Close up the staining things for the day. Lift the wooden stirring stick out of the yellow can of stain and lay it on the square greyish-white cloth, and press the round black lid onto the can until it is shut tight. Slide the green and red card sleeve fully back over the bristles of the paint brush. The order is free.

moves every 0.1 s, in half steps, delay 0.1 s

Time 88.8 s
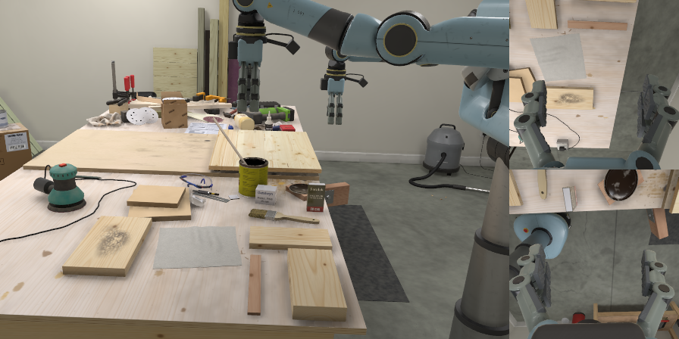C519 R567588631500600500502500600104e645528645 L498551503500600500500500400104e571510475

hold
R499508496500500502500
R498524487501500506500
R496546479500500512500 L502498498
R493562474499500516500 L502498498
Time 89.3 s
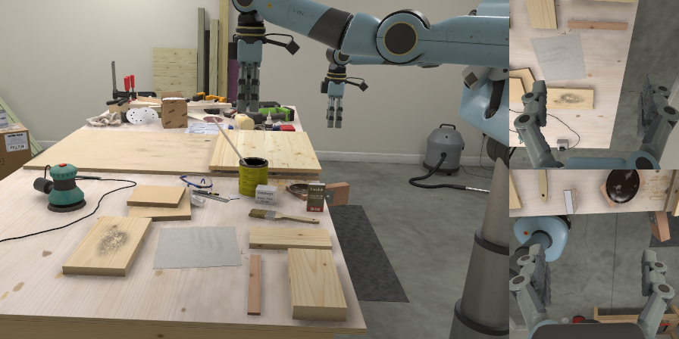C519 R567594629496600500502500600104e647530645 L498551503500600500500500400104e571510475

R491572470501500518500
R488578465500500520500
R489582463500500522500
R489584463500500522500
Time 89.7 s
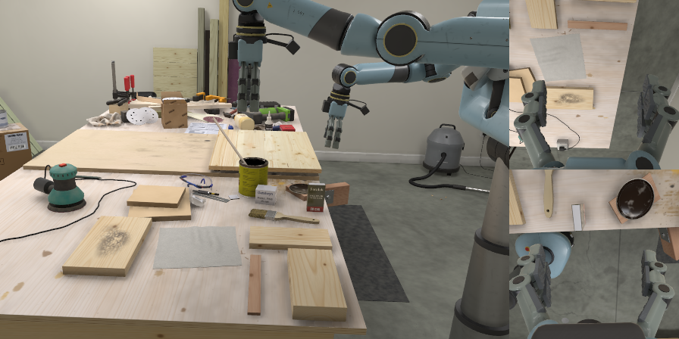C519 R564611622481598500502501600104e652545639 L498551503500600500500500400104e571510475

R490578466500500520500
R491568470501500518500
R494554477501500514500
R497538483502500511500
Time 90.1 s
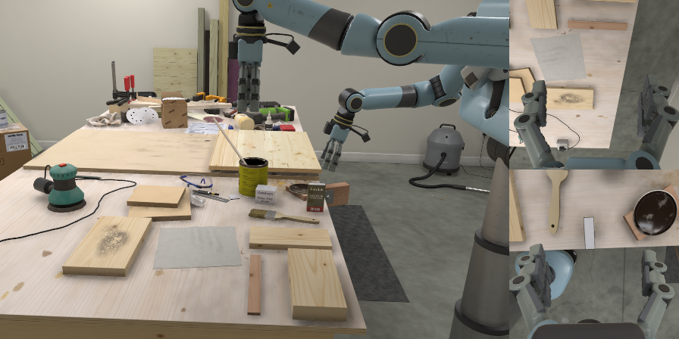C519 R562626616469595500502501600104e658561629 L498551503500600500500500400104e571510475

R498520489501500506500
hold
hold
R500502500500500502460
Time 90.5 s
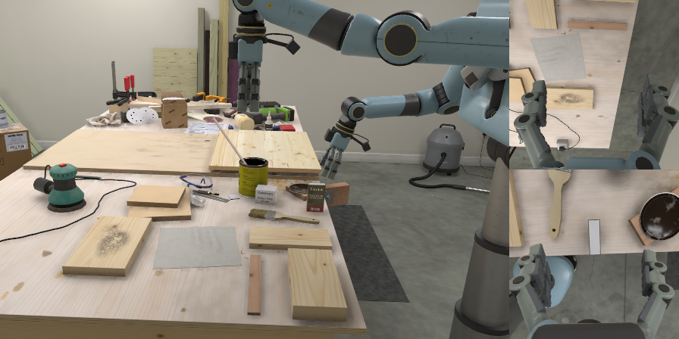C519 R562628614466594501502500600104e659564626 L498551503500600500500500400104e571510475

R496514499500500500460
R492528500500500500460
R486540501500500500460
R481548503500500500461
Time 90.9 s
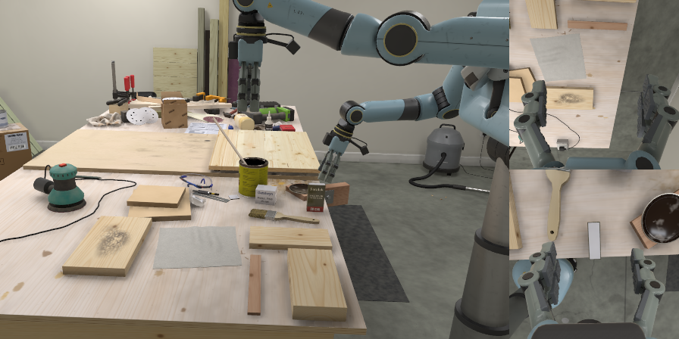C519 R560634614466594500502500600071e658569621 L498551503500600500500500400104e571510475

R482544501
R486536501
R490528500
R494522501
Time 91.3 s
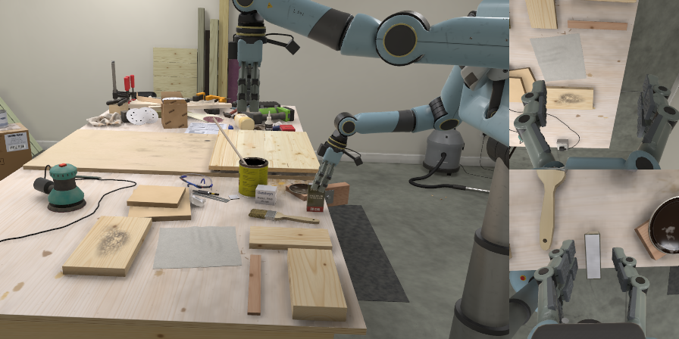C519 R557643615466594500502501600046e654575614 L498551503500600500500500400104e571510475

R498512500
hold
hold
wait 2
R500498500500500500464 L500498498500500500460
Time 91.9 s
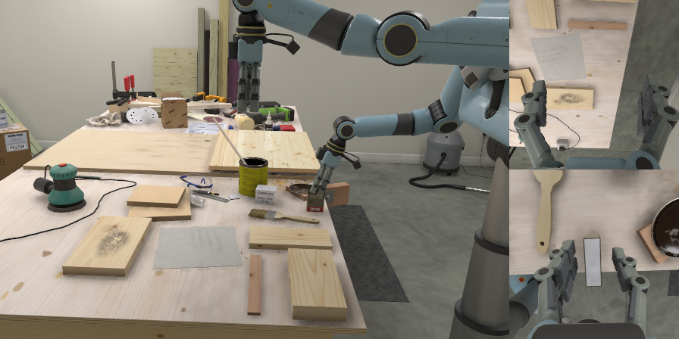C519 R556644615466594500502500600046e654576613 L498551503500600500500500400104e571510475

L500498498500500500460
L500500500500500500460
L502500500500500500460
L502498500500500500464
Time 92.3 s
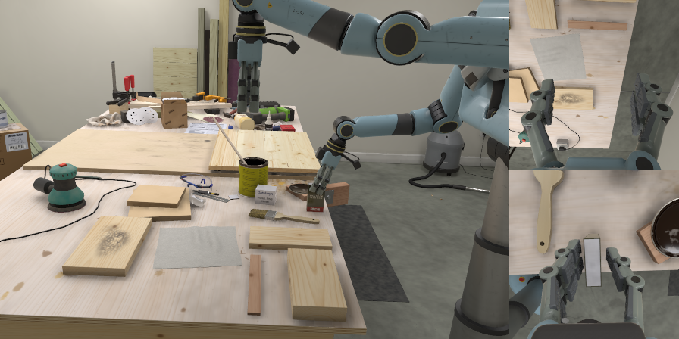C519 R556644615466594500502500600020e654576613 L498551503500600500500500400077e570510475

hold
hold
hold
R500488498 L504504499502498498500
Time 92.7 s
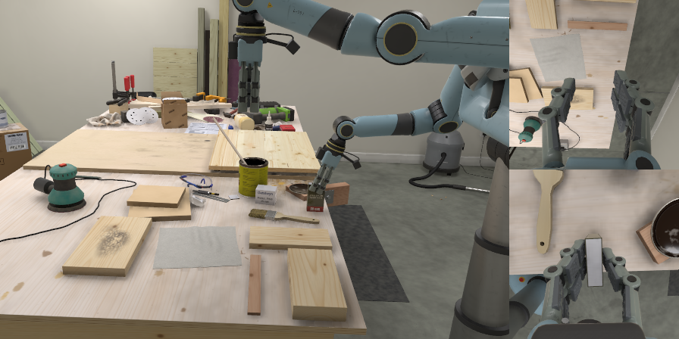C519 R556644615466594500502500600019e654576613 L498551503500600500500500400048e571510475

R501468496 L510512500507494493500
R498452477498492502500 L516524499510488488500
R492446446495480505500 L524534501516484483500
R487448418495472507500 L528540501520480479500
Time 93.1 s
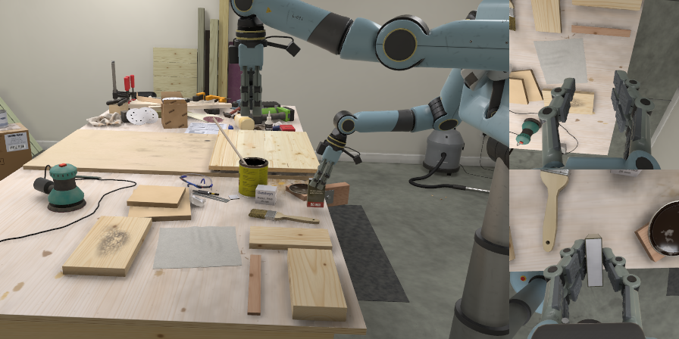C519 R556637611465594498498501600018e655574616 L501555503506600506507505400048e570515473

R484454401493466507500 L528544501521480477500
R483456397492464509500 L530544502521480475500
R483456397492464509500 L530542502519478475500
R485456397490464508500 L530540502517478475500
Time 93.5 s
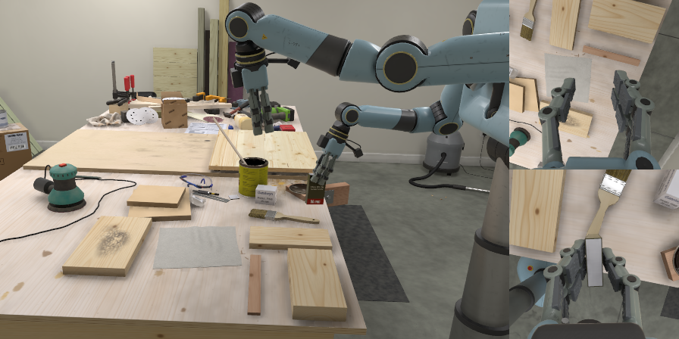C519 R552626591462591485473505596018e652580608 L507564504521595523524518405048e570525468

R485456397490464508500 L530540504519478475500
R483456397492464509500 L530542502517480475500
R483456397492464509500 L529542499517480475500
R485456397490464508500 L528540501517478475500
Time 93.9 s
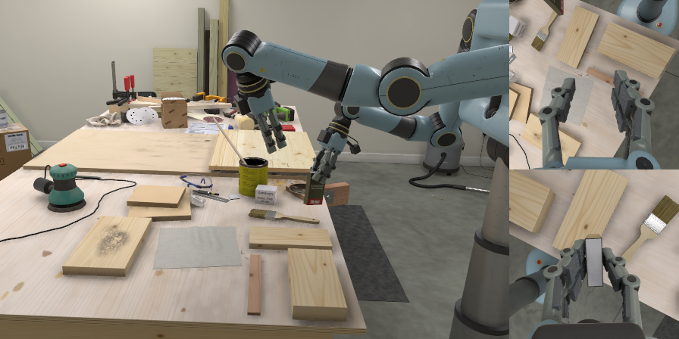C519 R549617568462587469448508585018e646587594 L513573505533586539543523412048e571535464

R485456397490464508500 L528540501515478472500
R485456397492466509500 L528540503513480472500
R484456399492466509500 L528540501513480472500
R484458401492466509500 L528540501513480472500
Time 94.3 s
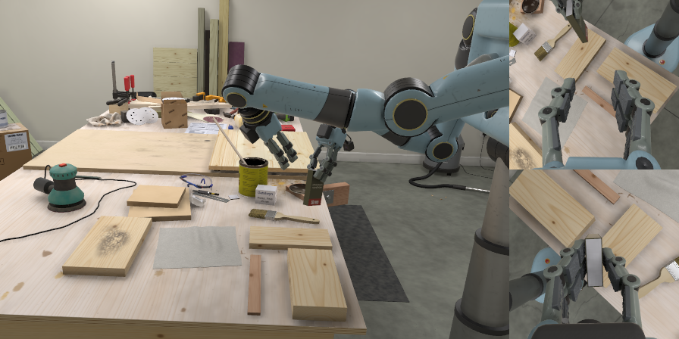C519 R545607546467582454427508568018e636591574 L519582505542573554561521423048e574543459

R485458406492466509500 L526538501513480472500
R489464420493472507500 L526538501513480472500
R493474442495480505500 L528538501513480472500
R496484467497488504500 L528540503511480472500
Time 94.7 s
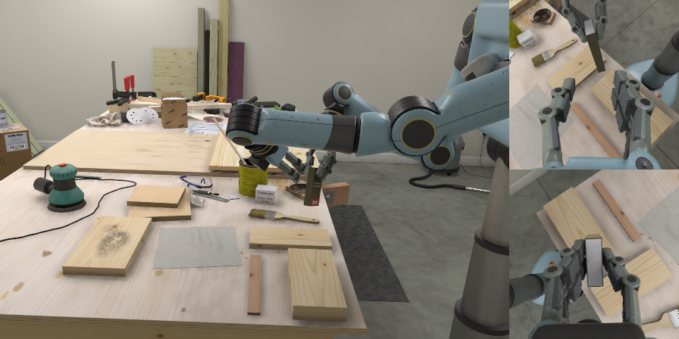C519 R542599527474578443413507549018e627590558 L525591505547558567575514436048e577551455

R500492488 L528540503511480472500
L526538503511482472500
L524536501510482471500
R500500500 L518528499508486477500
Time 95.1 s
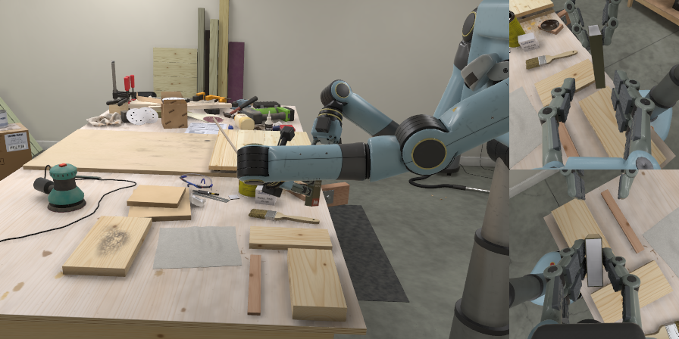C519 R542598524475577442411506546018e627590556 L530599506547541578585501448048e581558452

L514522501507490485500
L508512500504494491500
hold
hold
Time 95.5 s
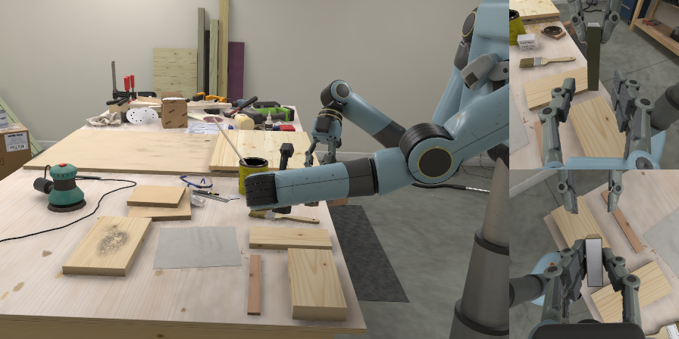C519 R542598524475577442412506546018e627590556 L533604506546533583589493454048e582559451

hold
L508504514
L517510530498500500500
L522518543
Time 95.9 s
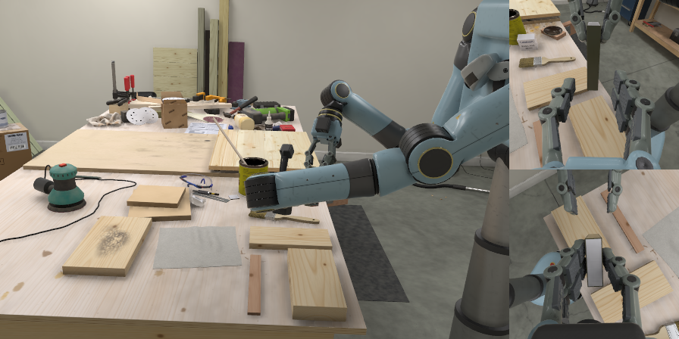C519 R542598524475578442412506546018e627590556 L534604508546533583589494454048e584561453

L525520550
L526518548
L523514541
L518512532
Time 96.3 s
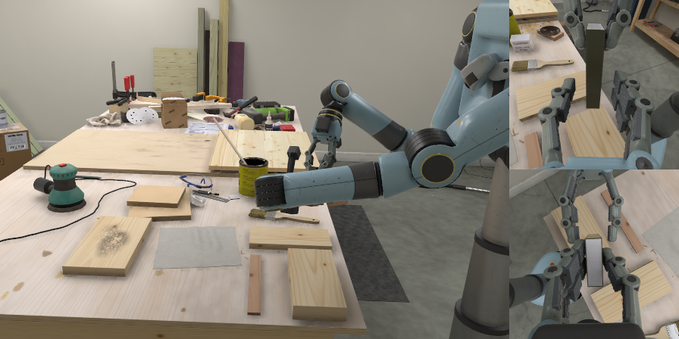C519 R542598524475577442412506546018e627590556 L539609518546533582588493454048e588564458

L514508525
L508504514
hold
hold
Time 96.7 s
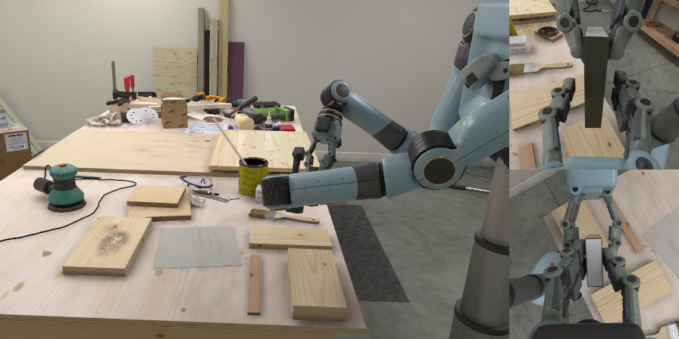C519 R542598524475577442412506546018e627590556 L541610522546533582588493454048e589565460

hold
L500500500500500500462
hold
hold
hold
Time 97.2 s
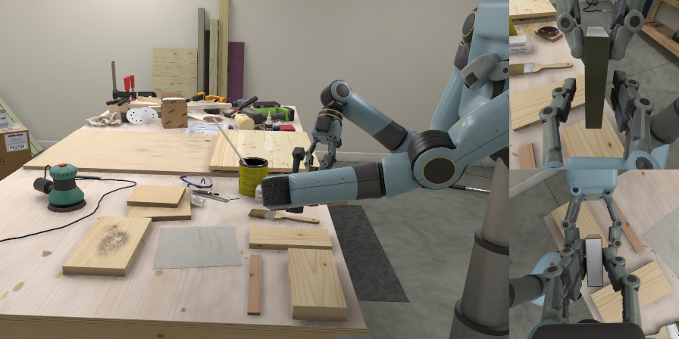C519 R542598524475577442412506546018e627590556 L541610522546533582589493454037e589565460

hold
hold
hold
hold
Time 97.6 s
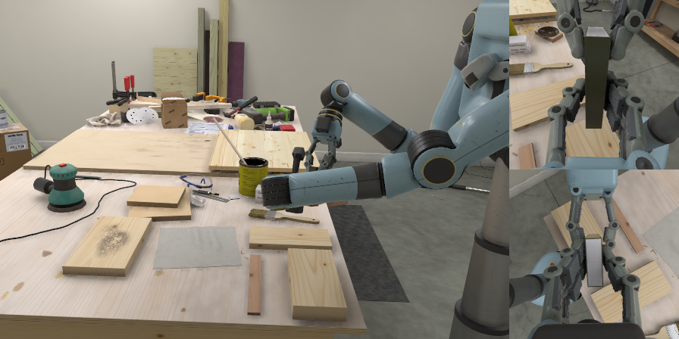C519 R542598524475577442412506546018e627590556 L541610522546533582589493454019e589565460

hold
hold
R500498500500500500523
hold
hold
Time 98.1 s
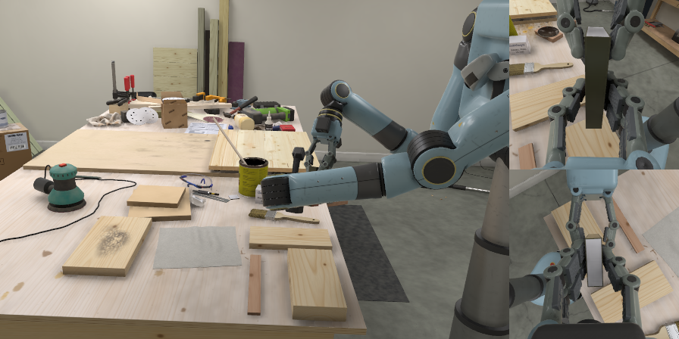C519 R542598524475577442412506546026e627590556 L541610522546533582588493454019e589565460

hold
hold
hold
R505490507
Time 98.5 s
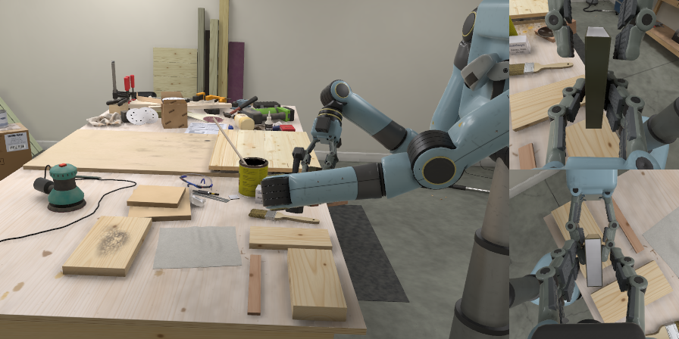C519 R542598524475577442412506546042e627590556 L541610522546533582588493454019e589565460

R511474518
R514466535500504498500 L502498500
R514468554503512494500
R513484561506522489500 L502500500
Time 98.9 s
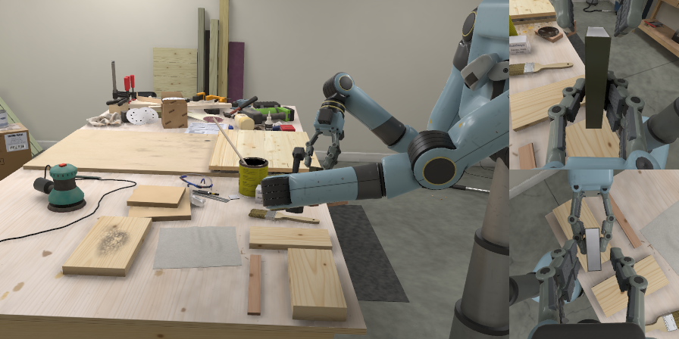C519 R544592532474579444414507550042e626589565 L541610522546533582588493454019e589565460

R509504559507530487500
R506518554509532485500
R506526554509532485500
R506530554509534485500
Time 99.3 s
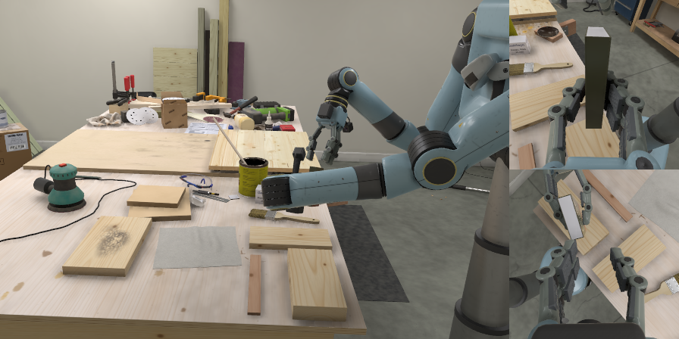C519 R546595544471584455429512569042e629589575 L541610522546533583589493454019e589565460

R508534556509534485500
R508538556509532485500
R506542556511534486500
R506546556511534486500
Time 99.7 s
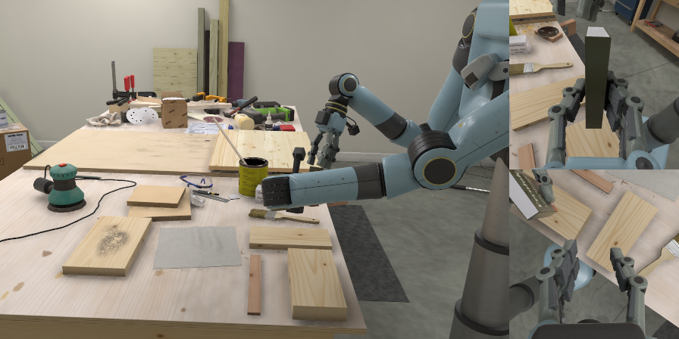C519 R547603557471590468450514586042e633589581 L541610522546533582589493454019e589565460

R508548554509534483500
R508550554509534485500
R506554556509532485500
R508558556511532486500
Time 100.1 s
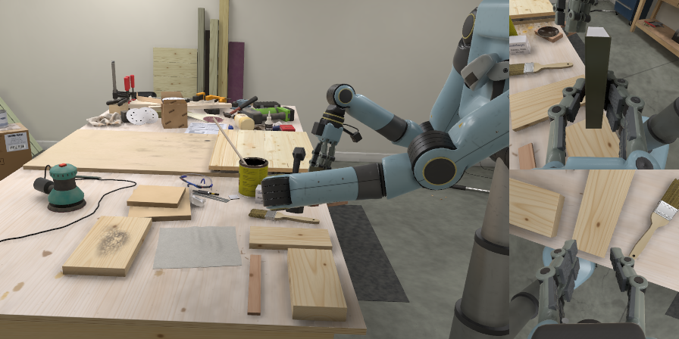C519 R548615569476595481475513596042e636589586 L541610522546533582589493454019e589565460

R508560554511534486500
R508564554509534485500
R508568556509534485500
R508570554511532486500
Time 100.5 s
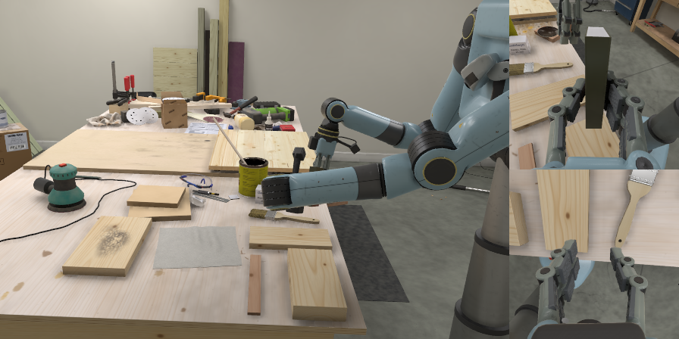C519 R550629581484598493501507600042e637588588 L541610522545534583589493454019e589565460

R507570550510530488500
R506558542508526489500
R504542531505520493500
R503524517503512496500
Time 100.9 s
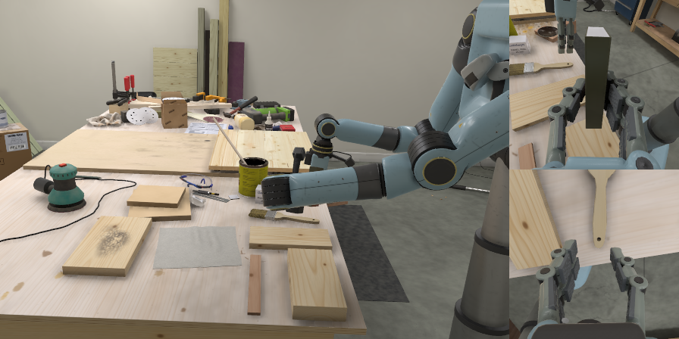C519 R551642590492600501520501598042e635588588 L541610522546533582589493454019e589565460

R503508507502504498500
hold
hold
hold
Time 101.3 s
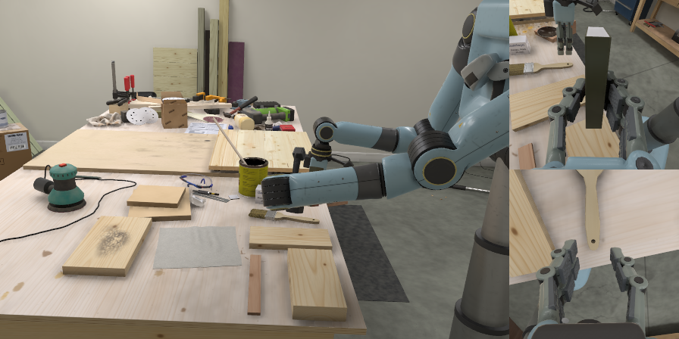C519 R551643591492600502522500598042e635588588 L541610522546533582588493454019e589565460

hold
R487510502
R473522505
R458532508
R451540511
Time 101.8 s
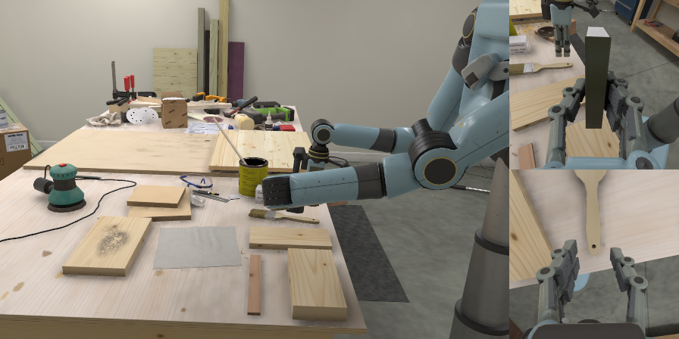C519 R547647591493600502522500598042e629587586 L541610522545534582589493454019e589565460

R449542513
R451542511500502502500
R466538508
R483532505
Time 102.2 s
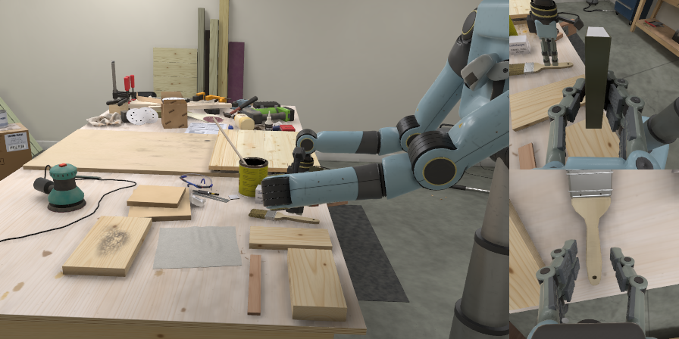C519 R537656594493600501522500597042e617583583 L541610522545534583589493454019e589565460

R493526503
R498522500
R502514498
hold
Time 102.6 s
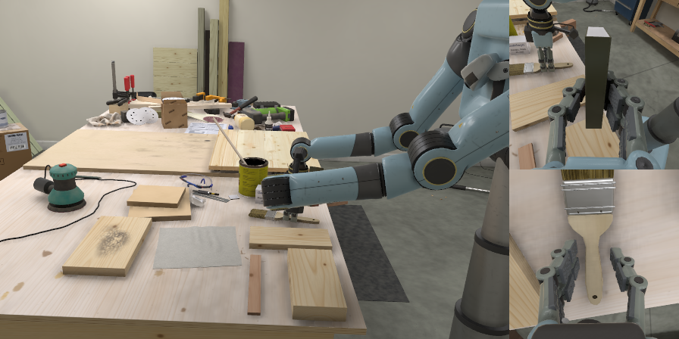C519 R535662594492600502522500597042e615583582 L541610522546533582589493454019e589565460

hold
hold
hold
R500498500500500500467
hold
